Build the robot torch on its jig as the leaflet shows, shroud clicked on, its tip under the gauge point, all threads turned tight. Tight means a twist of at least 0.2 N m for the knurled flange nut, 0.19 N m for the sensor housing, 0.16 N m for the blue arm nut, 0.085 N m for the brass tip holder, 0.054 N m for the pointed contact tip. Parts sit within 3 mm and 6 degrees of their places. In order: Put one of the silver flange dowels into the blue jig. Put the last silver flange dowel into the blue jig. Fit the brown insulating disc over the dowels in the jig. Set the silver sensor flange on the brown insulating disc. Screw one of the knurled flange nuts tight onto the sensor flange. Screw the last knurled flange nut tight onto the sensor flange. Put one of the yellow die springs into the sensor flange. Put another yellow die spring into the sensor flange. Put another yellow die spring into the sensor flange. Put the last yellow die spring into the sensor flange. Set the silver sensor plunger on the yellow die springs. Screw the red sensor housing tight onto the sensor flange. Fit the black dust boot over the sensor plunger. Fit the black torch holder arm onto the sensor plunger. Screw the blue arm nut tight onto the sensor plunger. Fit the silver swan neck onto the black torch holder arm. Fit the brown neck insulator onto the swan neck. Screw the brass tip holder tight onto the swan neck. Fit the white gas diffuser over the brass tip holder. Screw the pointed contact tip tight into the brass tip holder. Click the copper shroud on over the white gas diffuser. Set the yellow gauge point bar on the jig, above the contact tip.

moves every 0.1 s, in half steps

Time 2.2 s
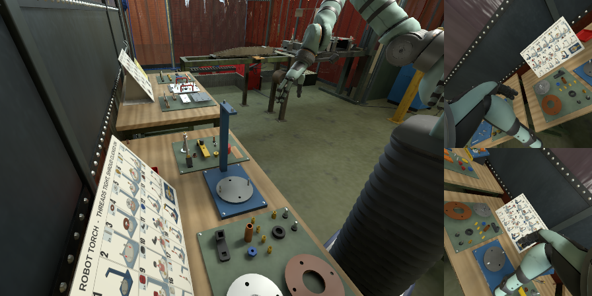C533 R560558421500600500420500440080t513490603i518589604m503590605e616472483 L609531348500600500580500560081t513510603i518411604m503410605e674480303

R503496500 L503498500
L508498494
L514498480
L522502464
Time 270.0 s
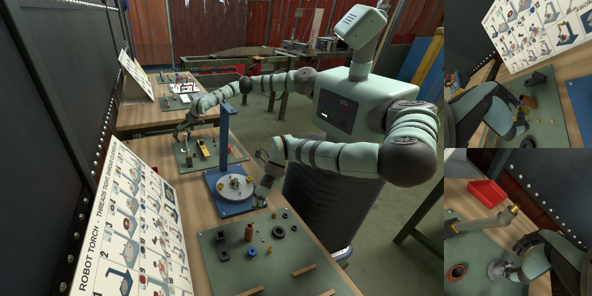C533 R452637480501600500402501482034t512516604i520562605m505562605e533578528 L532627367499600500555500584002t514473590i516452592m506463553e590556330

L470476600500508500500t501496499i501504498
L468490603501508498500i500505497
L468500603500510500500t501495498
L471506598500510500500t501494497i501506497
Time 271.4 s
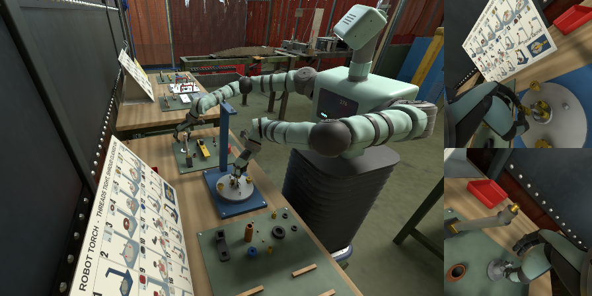C533 R452637480501600500402501482034t512516604i520562605m505562605e533578528 L520631403500600500564500577003t514473591i517453592m506463553e569561360

hold
L503496497
hold
L503498497
hold
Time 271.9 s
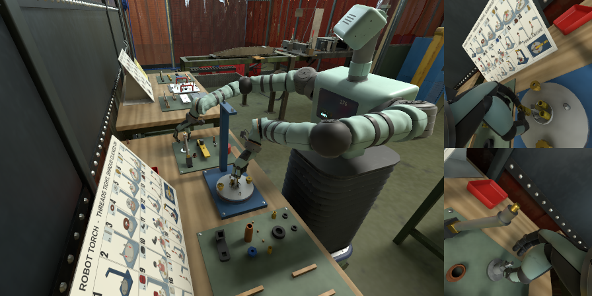C533 R452637480501600500402501482034t512516604i520562605m505562605e533578528 L520631403500600500564500577003t514473591i517453592m506463553e569561359

hold
Lt503492497i500508495
hold
hold
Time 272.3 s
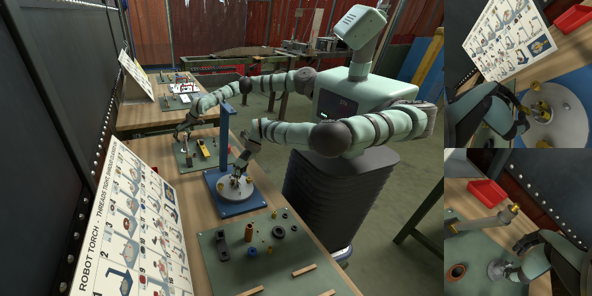C533 R452637480501600500402501482034t512516604i520562605m505562605e533578528 L520631403500600500564500577003t516473591i516453592m506463553e569561359

L503498500
L504502498499500502500
L504506498
L503506500
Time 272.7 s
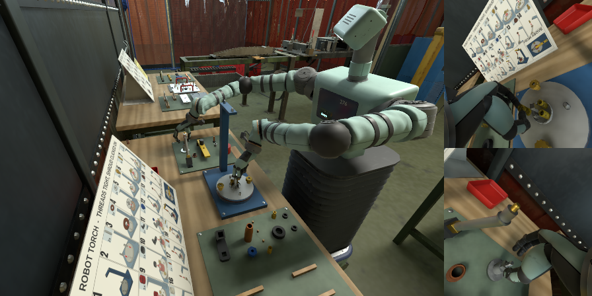C533 R452637480501600500402501482034t512516604i520562605m505562605e533578528 L520632403500600500564500577003t516473591i516453592m506463553e569562359

L503506500
L504506498499500502500
L504506498
L503506500
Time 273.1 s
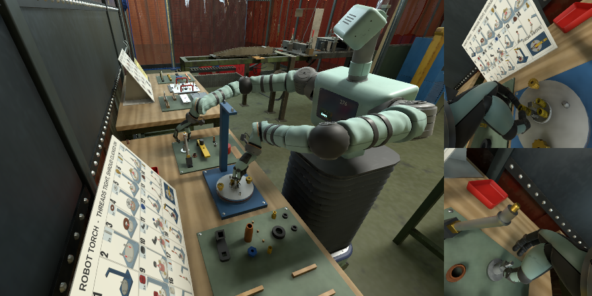C533 R452637480501600500402501482034t512516604i520562605m505562605e533578528 L520634403499600499564501577003t517473591i516453592m506463553e569563360

L503506500
L504506498
L503506497499500502500
L503506497
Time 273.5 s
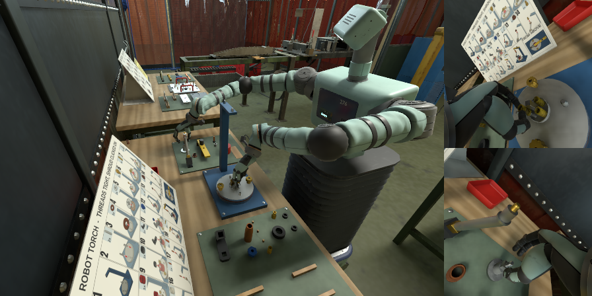C533 R452637480501600500402501482034t512516604i520562605m505562605e533578528 L520636402499600499564502577003t517473591i516453592m506463553e569564360

L504506498
L503506500
L503508500
L503508500
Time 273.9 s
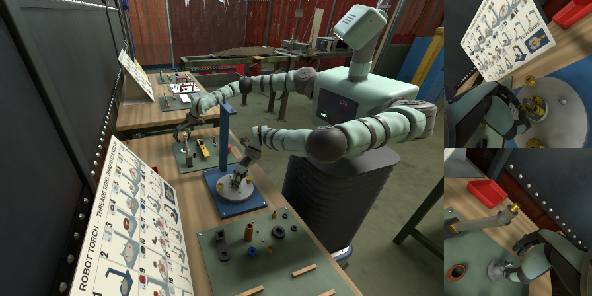C533 R452637480501600500402501482034t512516604i520562605m505562605e533578528 L520639402499600498564502577003t517473591i516453592m506463553e569566360

L501506498
L501506498
L503506500
L503506500
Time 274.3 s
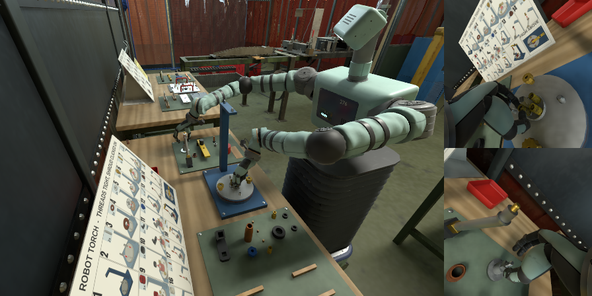C533 R452637480501600500402501482034t512516604i520562605m505562605e533578528 L520641402499600498564502577003t517473591i516453592m506463553e569567361

L503506500
L503506500
L501504498t500492497
hold
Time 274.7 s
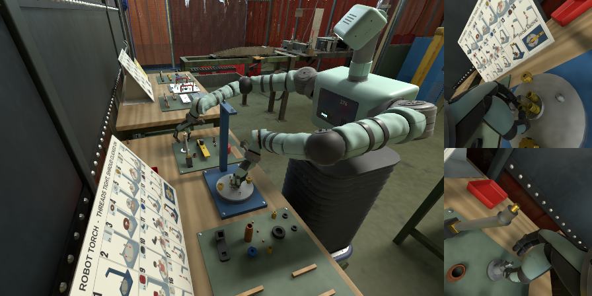C533 R452637480501600500402501482034t512516604i520562605m505562605e533578528 L520642402499600498564502577003t516473591i516453592m506463553e569569361

hold
hold
hold
hold
R503496500499496502500 L503498500t500496498i500504498
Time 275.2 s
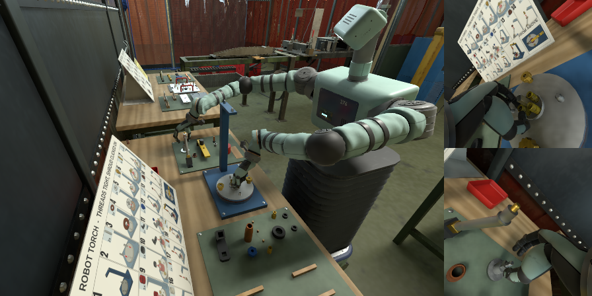C533 R452637480501600500402501481034t512516604i520562605m505562605e533578528 L520642402498600498564502577003t516473591i516453592m506463553e569569361

R504496501499490502500 L503496500t500500499i500501500
R504498501502482501500 Lt500501500i500499500
R504500501500478503500 Lt500502500i500498500
R504518501499482502500 Lt500502500i500497499
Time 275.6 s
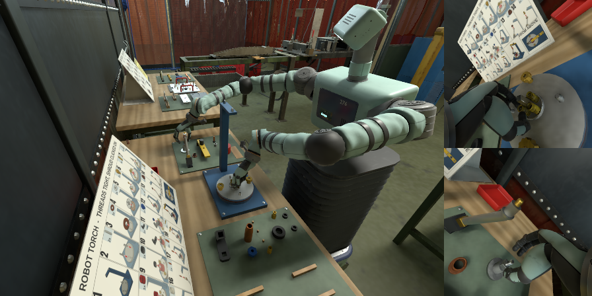C533 R452638480499600500405499468034t512516604i520562605m505562605e534579530 L520642402499600498564502577005t516475591i516451592m506463553e569569361

R506536499500490500500 L504492498t500503500i500497500
R504538501500496500500 L503480497t499507501i499491500m500501503
R503530500 L503466497500502500500t499504500m500500505
R504516498 L507456485500508500500
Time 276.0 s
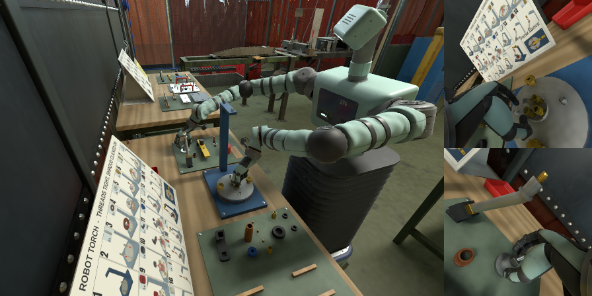C533 R452646480500600499406500465034t512516604i520562605m505562605e535583528 L520638402499600498565502576013t515480591i515444592m506463555e569566360

L513454469500516500500i499498500m499500505
L519464451500526500500m499500505
L521476440500534500500
L524484437500536500500
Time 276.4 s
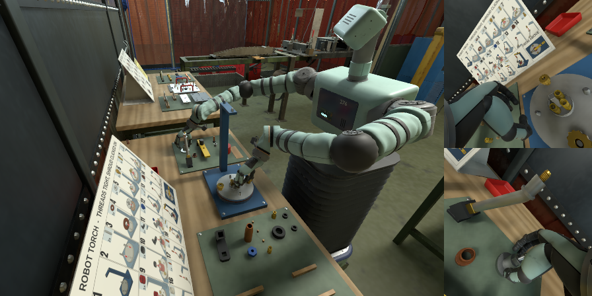C533 R453647480500600499406499465034t512516604i520562605m505562605e535584528 L523631393498600499578502563014t515480591i514442592m505463561e576561346

L525490435500536497500
L525492435500536497500
L522494435500536500500
R503496500 L522496435500536500500
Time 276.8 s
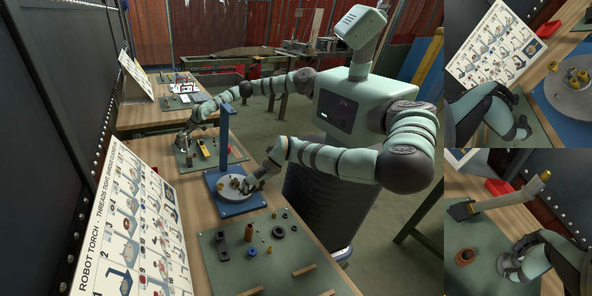C533 R453647480500600499406500465034t512516604i520562605m505562605e535584528 L529630376498600499594502535014t515480591i514442592m505463562e591561329

L523498434500536500500
L525498435501536498500
L525500435501536498500
L522506435500536500500
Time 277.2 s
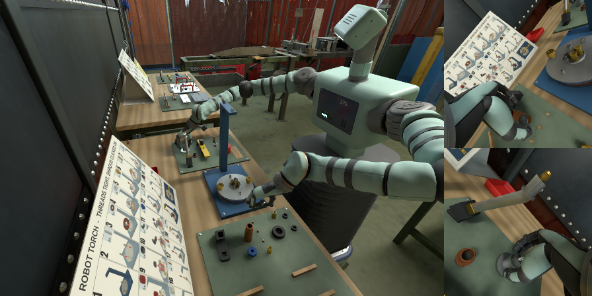C533 R453647480500600499406499465034t512516604i520562605m505562605e535584528 L533630364499600499599501512014t515480591i514442592m505463562e608559318

L524512437500538500500
L522520438501538498500
L521526440501536498500
L520530444500532500500
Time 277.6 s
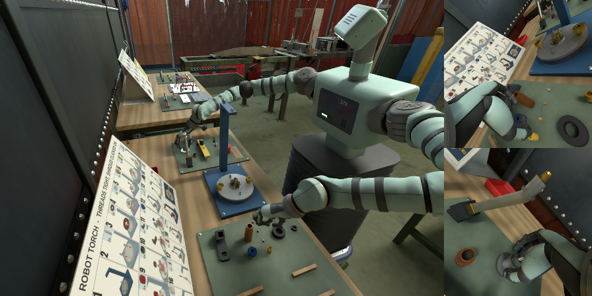C533 R453647480500600499406499465034t512516604i520562605m505562605e535584528 L538635350500600500599500483014t515480591i514442592m505463562e619556315

L518530450500528500500
L515524463500522500500
L509514476499516502500e493494502
L505504488e493494502
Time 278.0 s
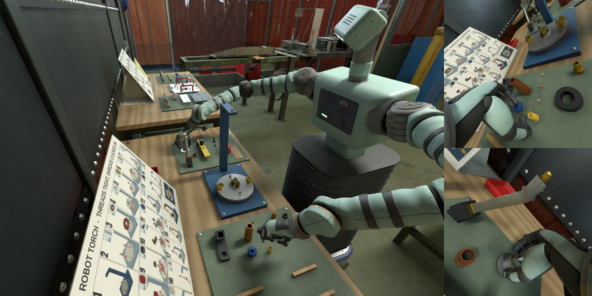C533 R453647480500600499406500465034t512516604i520562605m505562605e535584528 L541641341499600500594501466014t515480591i514442592m505463562e620555314

hold
hold
hold
L503498503
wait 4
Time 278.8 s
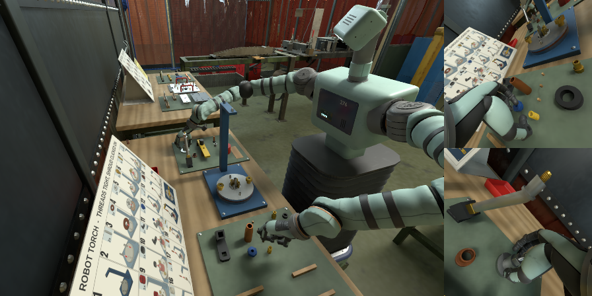C533 R453647480500600499406499465034t512516604i520562605m505562605e535584528 L541641340499600500594501466014t515480591i514442592m505463562e620554314

R502496501 L502498504
L503498505
R502498501
hold
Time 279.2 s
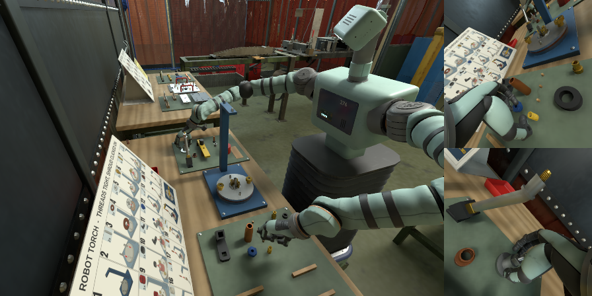C533 R452647480500600499406500465034t512516604i520562605m505562605e535584528 L541641341499600500594501466014t515480591i514442592m505463562e620555314

hold
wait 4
L499506502
L494518501500500497500
L494532501
